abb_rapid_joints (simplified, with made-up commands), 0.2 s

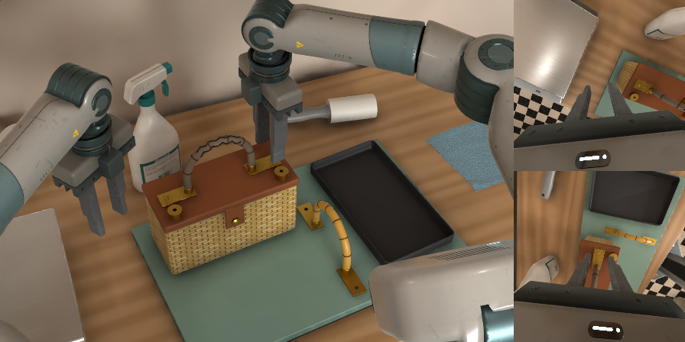R joints 99 16 -96 67 -82 89 -48, 752 -95 1025, 0 0 -100, -99 -14 0, 42. L joints 90 34 -78 87 -92 101 87, 693 207 1033, 0 0 -100, 56 -83 0, 42. Torso joints 716. Base. Camera -176 278 2018, 64 -24 -73, -37 -93 -2
T_ROB_R: MoveAbsJ [98.8,16.3,-96.5,67.0,-81.7,89.0,-47.7], v10, fine, tool0;
T_ROB_R: g_MoveTo 41.6;
T_ROB_L: MoveAbsJ [89.5,34.2,-78.3,87.1,-91.6,100.7,86.9], v10, fine, tool0;
T_ROB_L: g_MoveTo 41.8;
Set_torso [716.4];
Set_base [0.0,0.0,0.0];

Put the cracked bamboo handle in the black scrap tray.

T_ROB_R: MoveAbsJ [98.9,11.3,-96.4,63.7,-81.0,89.2,-42.3], v200, fine, tool0;
T_ROB_L: MoveAbsJ [89.6,34.2,-78.3,86.9,-91.6,100.9,86.8], v10, fine, tool0;
Set_base [-0.1,0.0,0.0];
